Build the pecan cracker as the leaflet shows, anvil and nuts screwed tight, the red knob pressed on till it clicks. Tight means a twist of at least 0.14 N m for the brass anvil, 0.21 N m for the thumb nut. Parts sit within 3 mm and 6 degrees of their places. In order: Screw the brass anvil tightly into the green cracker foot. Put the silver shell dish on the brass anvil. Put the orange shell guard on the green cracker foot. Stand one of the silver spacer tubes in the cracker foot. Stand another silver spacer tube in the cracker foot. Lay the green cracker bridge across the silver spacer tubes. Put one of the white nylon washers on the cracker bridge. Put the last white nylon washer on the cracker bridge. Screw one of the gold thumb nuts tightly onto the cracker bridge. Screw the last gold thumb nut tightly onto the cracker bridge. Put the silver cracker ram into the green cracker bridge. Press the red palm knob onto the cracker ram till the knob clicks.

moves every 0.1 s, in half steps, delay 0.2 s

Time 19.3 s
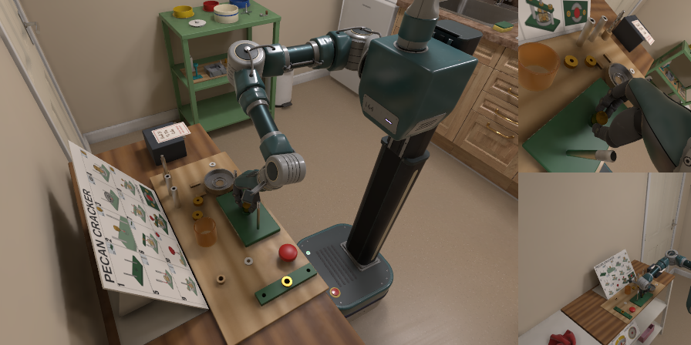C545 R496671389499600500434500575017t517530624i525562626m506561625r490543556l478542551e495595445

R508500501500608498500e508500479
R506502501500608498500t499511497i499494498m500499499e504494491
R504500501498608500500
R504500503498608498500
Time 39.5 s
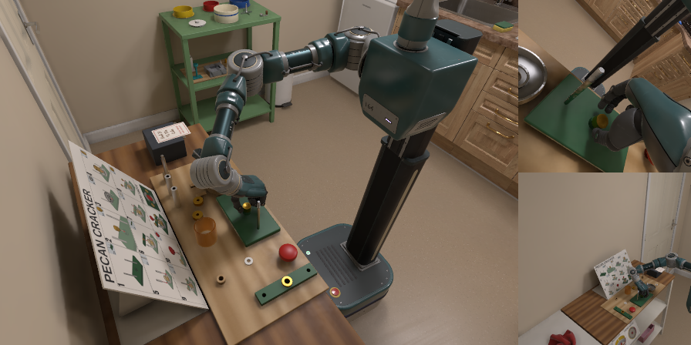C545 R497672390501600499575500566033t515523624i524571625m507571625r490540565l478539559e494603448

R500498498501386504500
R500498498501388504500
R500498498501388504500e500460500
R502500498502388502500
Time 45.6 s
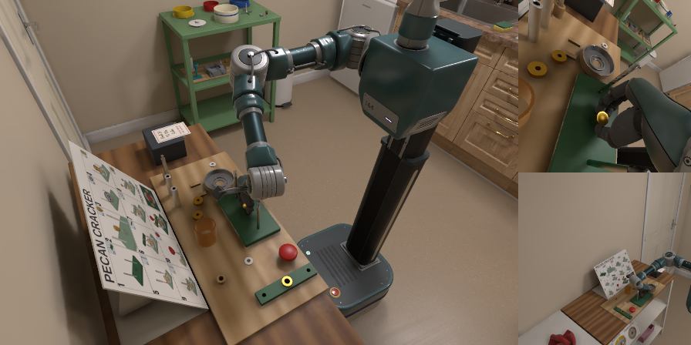C545 R496672389500600500477500597015t512531624i525560625m507562625r489542556l478542551e497596440

Rt506523492r500501500
hold
Rt505518494i497492497m500493497
Rt501506498i499497499m500498499r500499500
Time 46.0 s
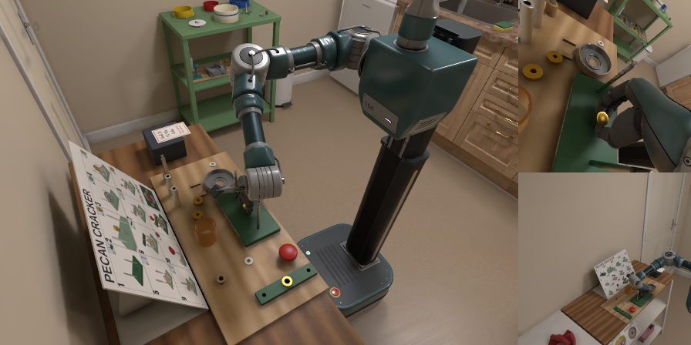C545 R496672389499600500478500598015t512531624i525560625m506562625r490543556l478542551e497595439

R506500503500496498500t499500500i500501500m500501500
R506500501500486498500t499499500i500501500m500502500
R504500501498472500500t499499500i500501500m500503500
R502500498498446500500t500499499i500502499m500503500
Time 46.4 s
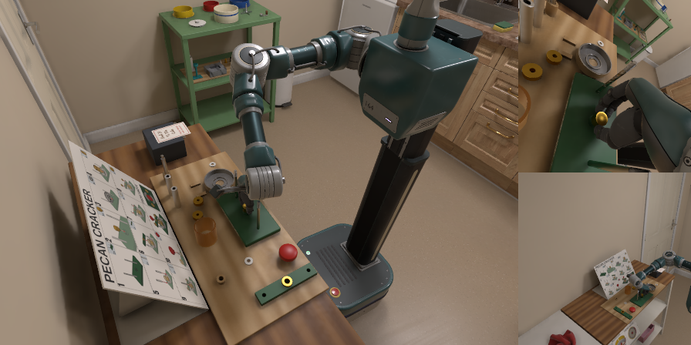C545 R496672390500600501476499597018t513529624i525562625m506562625r490542556l478542550e497595440

R500500498500420500500t500495499i500506499m500506500r500500501l500499501
R500498498500402502500t501494500i500509499m500506500r500499502l500499503
R502498498500398502500t502496501i499507501r500499506l501498506
R504498499500398502500i498503501m500502501r500499504l501500504
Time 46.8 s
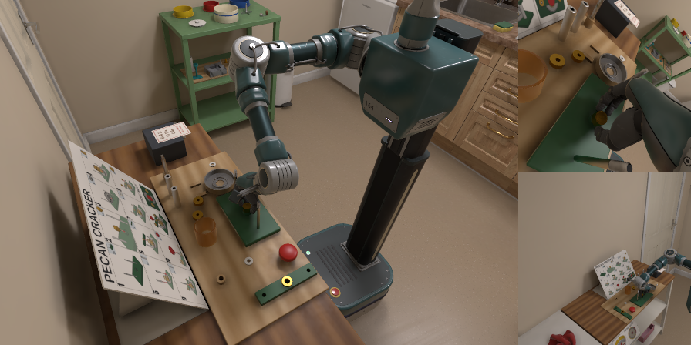C545 R496672390500600500430500571029t512524623i525568624m506568625r490542557l478541552e496589443

R502498498502398502500t502500501l501500502e483486562
R502498500502398502500r500498503l500500502
R502500500500398500500r500498503
R502498498500398500500r500499503
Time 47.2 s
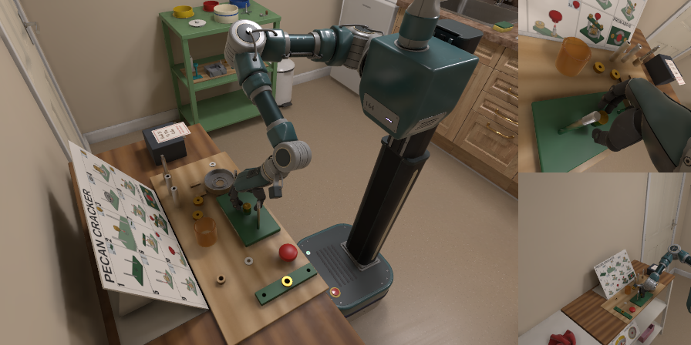C545 R497672389500600500401500514033t514523624i524571625m506570626r490541561l478540556e494585451

R502498500500398502500r500500502l501500502
R502498500500398502500e496492591
R502498500500398500500r500501501e499496585
R500500500500398500500r500501501l500499501
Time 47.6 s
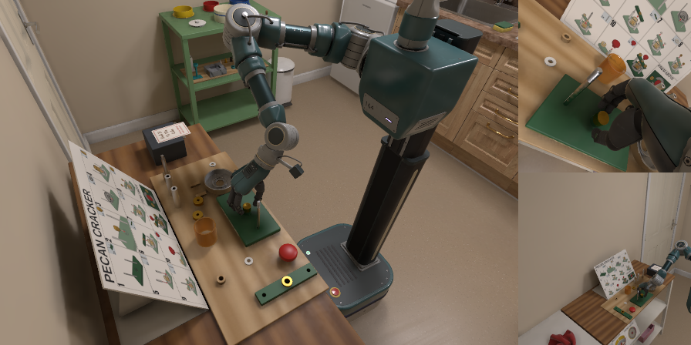C545 R497672390500600500417500444033t515523625i523571625m506570626r490539565l478540558e491581467

R500500498500404500500
R500498498498438500500
R499496496498476500500
hold
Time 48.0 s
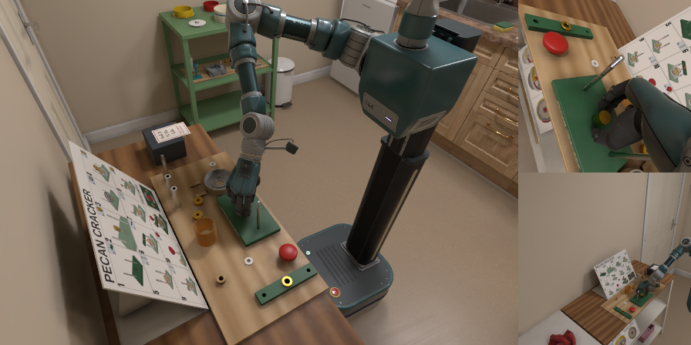C545 R497672390499600500476500403033t515523625i523571625m506570626r490540566l478539559e493573477

R500500500
R500500500500500500500
hold
hold
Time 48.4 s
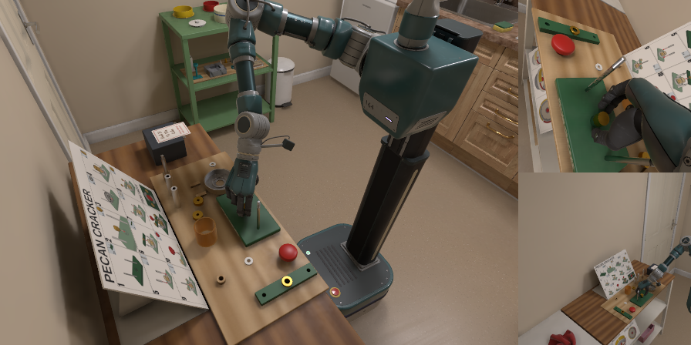C545 R497672390500600500478500403033t515523625i523571625m506570626r490540566l478539560e493572477

hold
hold
R504500499
hold
R504500499
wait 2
Rt500506500i500495500m500494500e499510508
R502500498500502500500
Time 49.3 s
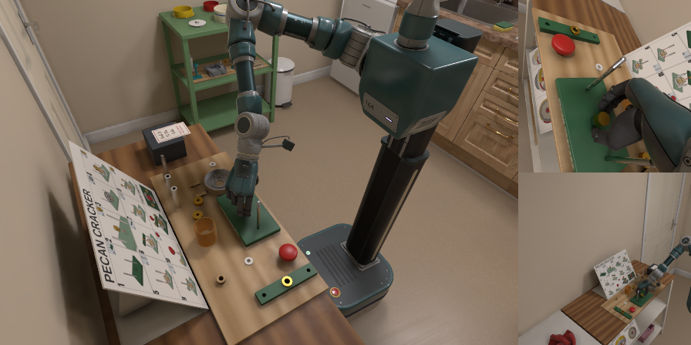C545 R497672389500600500478500403033t515523625i523571625m506570626r490540566l478539560e493572477

Rt500506500i500495500m500494500e496518511
Rt500505500i500495500m500494500
Rt500505500i500495500m500499500e497512514
Rt500500499i500494500
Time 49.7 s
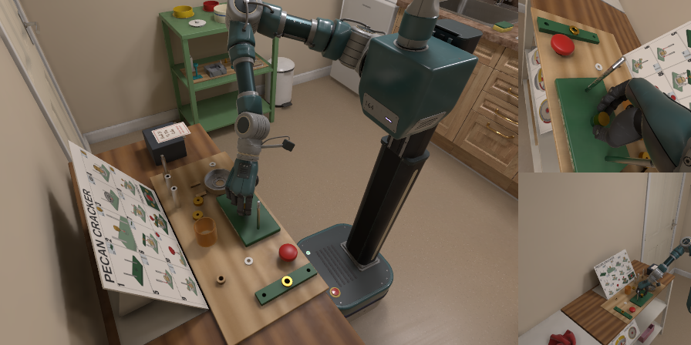C545 R497673389500600500477500403022t515529625i523566626m506565626r490540566l478539560e493575479

R504500501500502500500t500500499i500494500m500500499e498516512
R504500501500508500500t500505498i500498499m500495498e496526513
R504502501500544500500t501511498i499498498m500493498r500500498l501501498e492552519
R502500500500582500500t501512498i499497498r500500497
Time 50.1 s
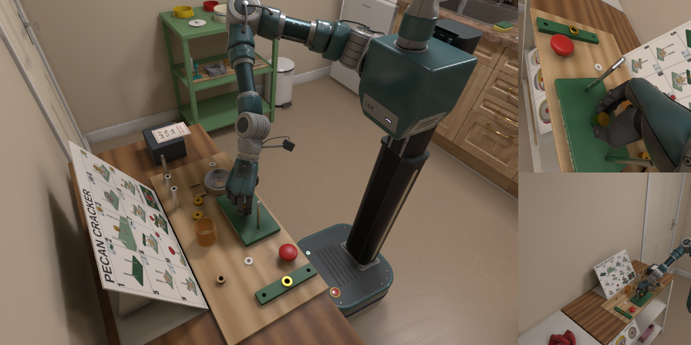C545 R497672389500600500476500403019t515529624i524561626m506565626r490540566l478539560e492577481

R502498500498602500500t502511498i499496499m499492498l501501497
R500500500500606500500t503511497i499494498m499490496r500500497
R500500498500606500500t504509497r500500497l500500498e497532418
R500500500500608500500t506510497l500500498e503516403
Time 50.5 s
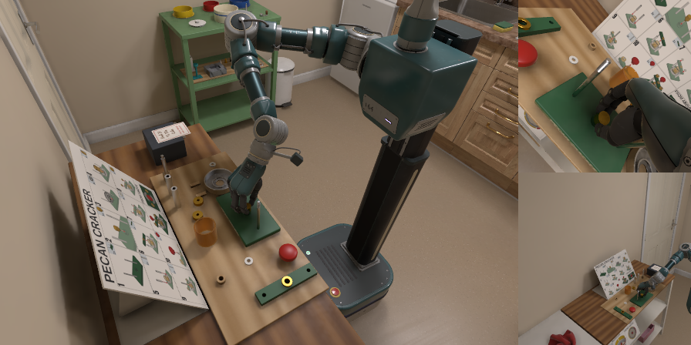C545 R497672389501600499428500431017t513532624i524562625m507565627r490540563l479540557e490589480

R504500501500608500500t507512497r500500497l500500498
R504500503502608500500l500501498
R504500503502606498500r500501497l500501498e514526421
R506500503502598498500e518508426
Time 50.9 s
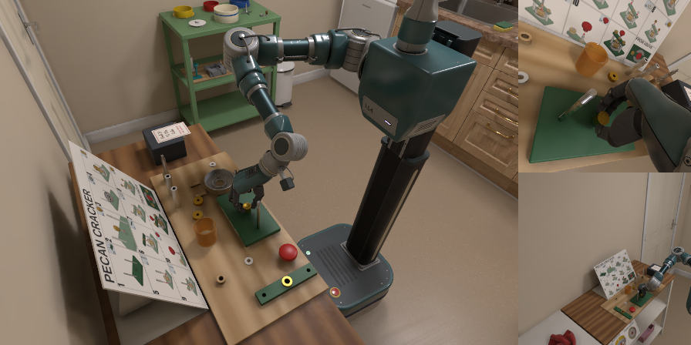C545 R497673389500600499400500500016t513532624i525562625m506564626r490540560l479540554e491594463

R504500501500564500500t507512497r500501498l500501498
Ri498491498m500496499r500501498
R502500498500504500500
Rt509512497r500501499
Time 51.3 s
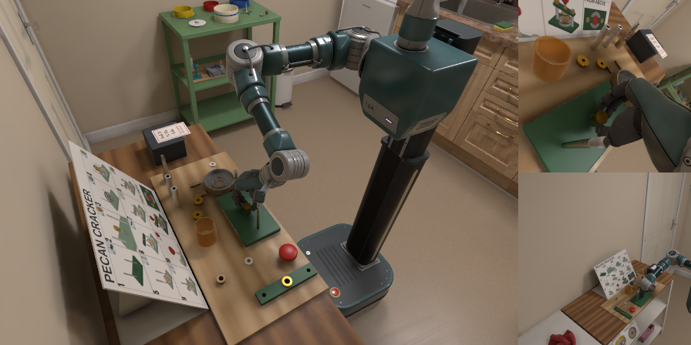C545 R497672390500600499416500554015t512532624i525563625m506561625r490541557l478541552e493597450

Rt510515496i497490497m500495498r499502500
Rt510523492i496486495m499491496
R502500498500506500500t510525491i496485495m499490496
R502500498500528500500i497484494e505506485
R504500499500550500500e510492469
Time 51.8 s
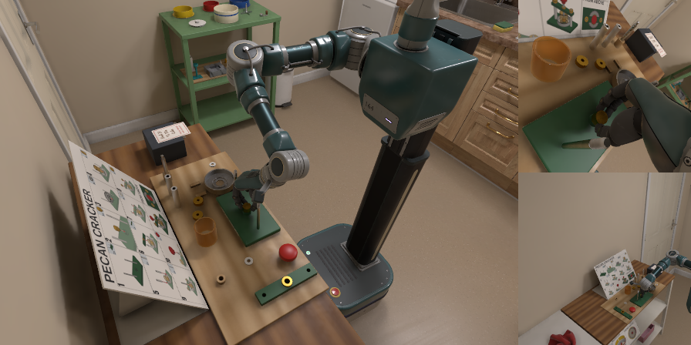C545 R497672389500600500416500554015t513532624i524563626m506561625r490543556l478542551e494597449

R504500499500562500500r500500499e513484460
R502500498500566500500e513488464
R500500498500566498500t513524491i496483494e509498473
R500500500500560498500
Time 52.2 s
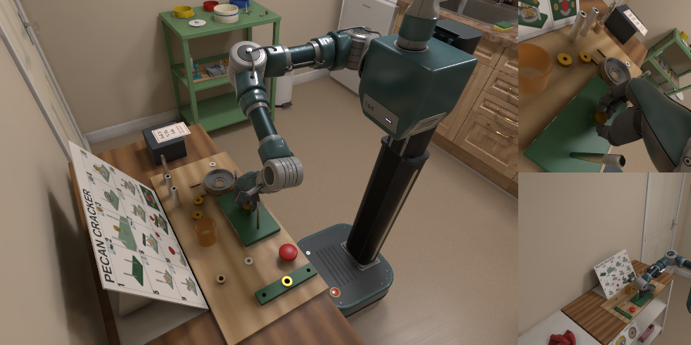C545 R497672389499600500439500580013t511534624i525563626m506559625r490543556l478542551e495596444

R500500500500540500500t516523491m500493497
Ri496482493m500496498
hold
R498498500t517523491m500498499
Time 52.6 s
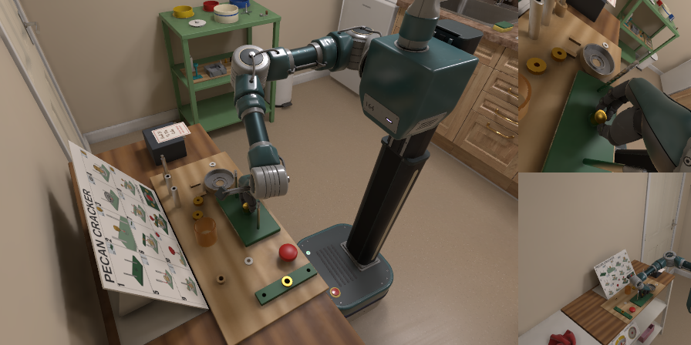C545 R497673389500600500470500595010t510535623i525563626m506556623r490543556l478542551e497597440

Rt513517494i497486495
Rt505506499i499495499m500499500
Rt500499500i500501500m500501500
Rt500499500i500501500
Rt501498500i500502500m500502500
Rt502498500i500502500m500503500
Rt503494500i500505499m500507500r500499501l500499501
Rt506490501i499507500m500512501r500499502l500500503
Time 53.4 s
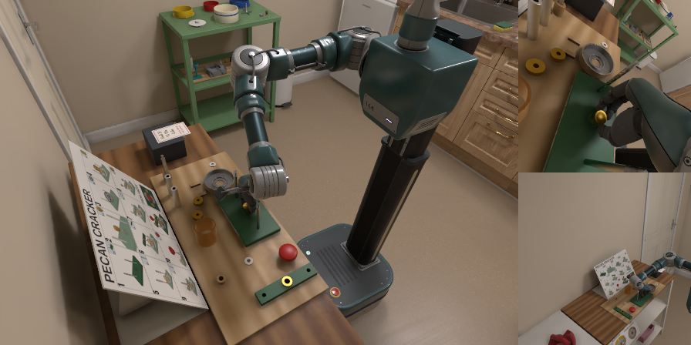C545 R497672390500600500471500596014t508533623i525565626m506558624r490543556l478542551e497597440

Rt507489500i499504499m501511501r500498506l501498505
Rt504495500i499502500m501506501r500499504l501499503
Rr500499507l501498504
Rt500502500
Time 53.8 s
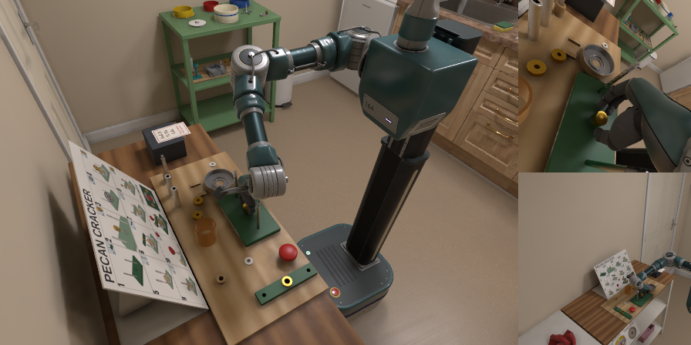C545 R497672389500600500471500596032t513523624i524571625m506569625r490542559l478541554e497597440

R502500498i500499500r500499503l501499503
Rr500500502
hold
Rl500500501
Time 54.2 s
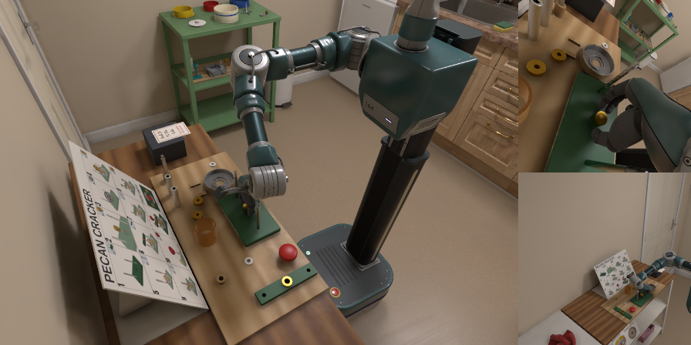C545 R497672389500600500471500596033t515523624i523571625m506571625r490540565l479539558e497597440

hold
R504494501t500496500i500504500m500504500
R502470500t500490500i500510500m500509500
R502440500t500485500i500515500m500514500e505430495
R502414500t500483500i500517500m500516500e509404497
R502402500500496500500t500482500i500517500m500517500e511404504
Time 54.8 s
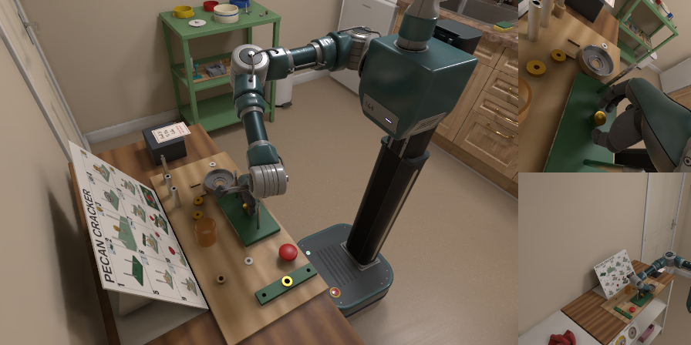C545 R497670389500600500470500596040t515519624i524574625m507575625r490540566l479539560e497595441

R499410508500486500500t500482500i500517500m500518500e511414516
R491422517500474500500t500484499i500515499m500516500
R486444524500466500500
R480462529502462500500i501512496
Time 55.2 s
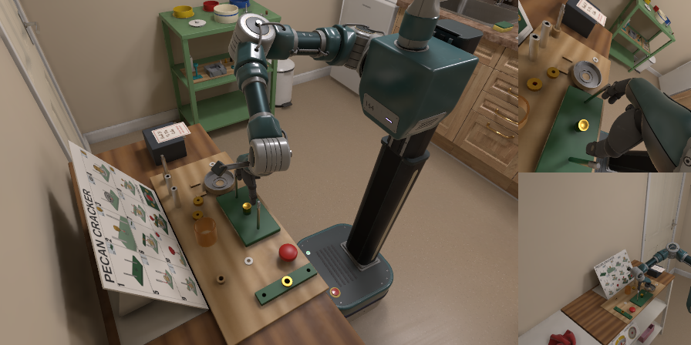C545 R496652390500600500466500594085t515497624i524597626m507596625r490540566l479539560e499576442

R483478527500460500500i500504499
R486484524500460500500i500502499e489492547
R486490524502462502500e489496547
R486494524502462502500e491496547
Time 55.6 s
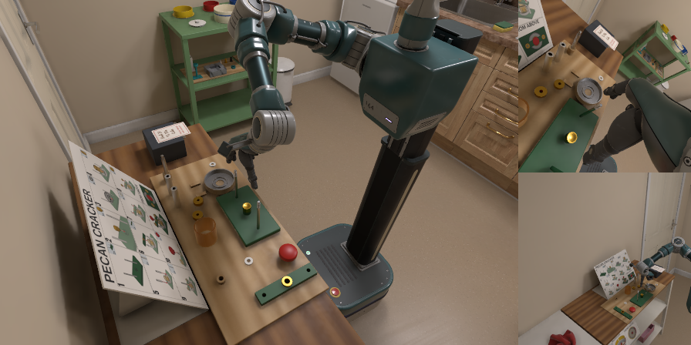C545 R492643395500600499443501582096t515488623i524604625m507606625r490540566l479539560e498567451

R486496524500460502500
R485498526500460500500
R485498526500462500500
R483498525500462500500
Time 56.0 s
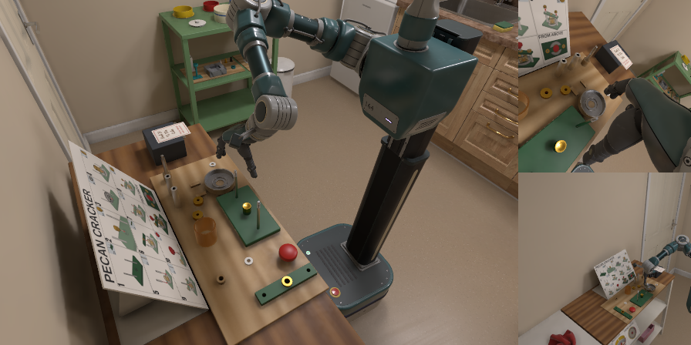C545 R489642401500600500422500563096t515488623i524606624m507606625r490540566l479539560e496566461

R484498523500460502500
R486500524500460502500
R485500526502462502500
R485498526502462500500
